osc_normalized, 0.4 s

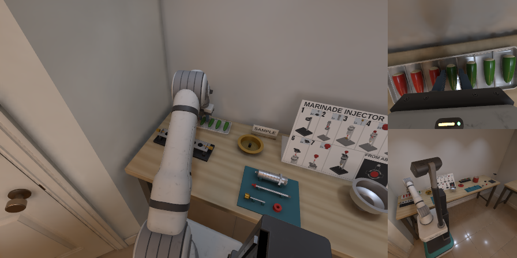R 211 -691 26, -1 -20 -98, -100 4 0, 31. Base. Head -67 43. Camera -44 74 693, 28 -67 -68, -92 -39 0

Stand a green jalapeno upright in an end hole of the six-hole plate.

[0.000, 0.000, 0.003, 0.000, 0.000, 0.000, 0.55, 0.000, 0.000, 0.000, 0.000, 0.000]
